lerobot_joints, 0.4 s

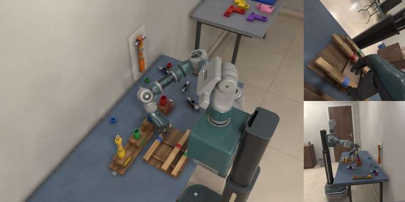R joints 78 43 -99 105 -66 84 52, 363 -83 80, 1 25 -97, -100 -2 -1, 37, tips 14 21 124, 24 72 126, 7 73 125, -10 40 66, -21 39 59. Torso joints 618. Base. Camera -130 646 1304, 39 -54 -74, -83 -55 -4
{"j1.pos": 77.5, "j2.pos": 43.1, "j3.pos": -99.0, "j4.pos": 105.5, "j5.pos": -65.5, "j6.pos": 83.8, "j7.pos": 52.1, "grip.pos": 38, "thumb_x.pos": 14.5, "thumb_y.pos": 20.9, "thumb_z.pos": 124.5, "index_x.pos": 23.7, "index_y.pos": 72.4, "index_z.pos": 125.6, "middle_x.pos": 6.8, "middle_y.pos": 72.7, "middle_z.pos": 124.8, "ring_x.pos": -9.6, "ring_y.pos": 40.3, "ring_z.pos": 66.0, "little_x.pos": -21.3, "little_y.pos": 39.0, "little_z.pos": 59.4, "t1.pos": 617.8, "forward.pos": 0.0, "left.pos": 0.0, "turn_left.pos": 0.0}

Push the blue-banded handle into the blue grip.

{"j1.pos": 77.3, "j2.pos": 43.0, "j3.pos": -99.0, "j4.pos": 105.1, "j5.pos": -65.6, "j6.pos": 83.7, "j7.pos": 51.8, "grip.pos": 38, "thumb_x.pos": 14.7, "thumb_y.pos": 21.5, "thumb_z.pos": 124.5, "index_x.pos": 23.2, "index_y.pos": 72.6, "index_z.pos": 125.6, "middle_x.pos": 6.8, "middle_y.pos": 72.7, "middle_z.pos": 124.8, "ring_x.pos": -9.6, "ring_y.pos": 40.4, "ring_z.pos": 66.1, "little_x.pos": -20.8, "little_y.pos": 38.2, "little_z.pos": 58.7, "t1.pos": 617.8, "forward.pos": 0.0, "left.pos": 0.0, "turn_left.pos": 0.0}
